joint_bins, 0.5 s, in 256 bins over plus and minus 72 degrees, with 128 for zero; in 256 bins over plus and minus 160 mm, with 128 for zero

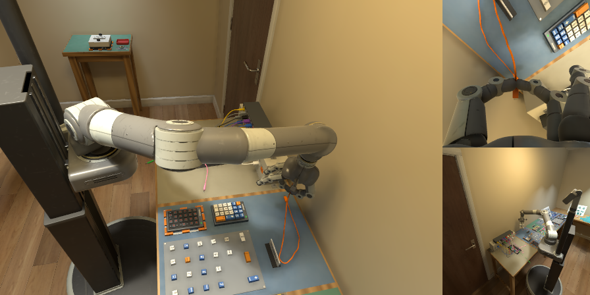R joints 65 70 69 74 -85 89 -151, 648 -309 981, 3 9 -100, -58 81 6, 0, tips 0 -12 158, 30 109 169, 0 9 160, -30 108 169. Torso joints 823. Base. Camera 150 -727 1716, 33 66 -68, 92 -39 7

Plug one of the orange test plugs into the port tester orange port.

136 113 140 131 138 131 149 0 128 130 127 128 129 127 128 125 126 128 128 127 129 128 128 128
